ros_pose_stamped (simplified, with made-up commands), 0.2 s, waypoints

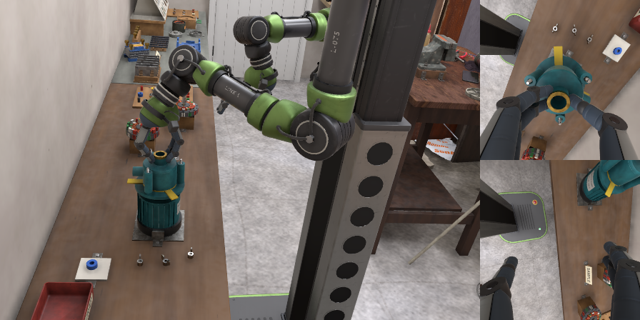R 152 -162 1040, 28 11 -95, 96 -4 28, 126, tips 0 -75 146, 12 74 147, -12 74 147. L 389 20 1014, -1 0 -100, 94 34 -1, 21, tips 0 19 144, 12 -18 146, -12 -19 146. Base. Camera 388 1026 1607, -17 -85 -51, -99 14 9
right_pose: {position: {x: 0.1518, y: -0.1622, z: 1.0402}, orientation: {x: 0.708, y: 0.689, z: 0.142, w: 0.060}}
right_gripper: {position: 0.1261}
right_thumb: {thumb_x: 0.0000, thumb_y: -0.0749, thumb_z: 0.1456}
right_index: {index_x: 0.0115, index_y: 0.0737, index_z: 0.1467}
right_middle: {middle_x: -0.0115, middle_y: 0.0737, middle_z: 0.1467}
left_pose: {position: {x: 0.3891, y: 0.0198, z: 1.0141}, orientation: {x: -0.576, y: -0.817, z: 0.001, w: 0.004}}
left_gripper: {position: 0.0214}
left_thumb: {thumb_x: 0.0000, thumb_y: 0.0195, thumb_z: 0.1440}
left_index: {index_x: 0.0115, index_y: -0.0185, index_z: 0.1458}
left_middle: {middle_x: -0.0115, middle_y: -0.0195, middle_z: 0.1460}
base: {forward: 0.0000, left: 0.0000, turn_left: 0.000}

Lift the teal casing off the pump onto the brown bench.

right_pose: {position: {x: 0.1518, y: -0.1624, z: 1.0401}, orientation: {x: 0.708, y: 0.689, z: 0.142, w: 0.060}}
right_index: {index_x: 0.0115, index_y: 0.0736, index_z: 0.1467}
right_middle: {middle_x: -0.0115, middle_y: 0.0736, middle_z: 0.1467}
left_pose: {position: {x: 0.3893, y: 0.0190, z: 1.0416}, orientation: {x: -0.576, y: -0.818, z: 0.000, w: 0.002}}
left_gripper: {position: 0.0063}
left_thumb: {thumb_x: 0.0000, thumb_y: -0.0083, thumb_z: 0.1300}
left_index: {index_x: 0.0115, index_y: 0.0035, index_z: 0.1368}
left_middle: {middle_x: -0.0115, middle_y: 0.0045, middle_z: 0.1360}
base: {forward: -0.0009, left: -0.0005, turn_left: 0.000}
